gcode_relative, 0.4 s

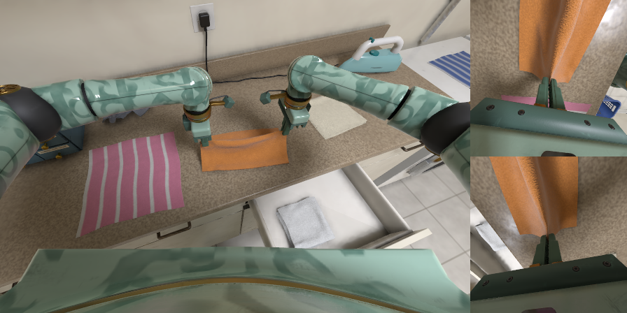R 507 -166 981, 1 0 -100, 98 19 1, 4. L 460 96 982, 0 1 -100, -98 -18 -1, 4. Base. Head 0 58. Camera 105 0 1461, 53 0 -85, 0 -100 0

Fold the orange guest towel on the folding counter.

T1 G91 G1 X15.1 Y2.4 Z31.9 A0.5 B-0.6 C0.0 S0.4
T2 G91 G1 X14.5 Y2.8 Z31.4 A0.0 B-0.8 C0.0 S0.0
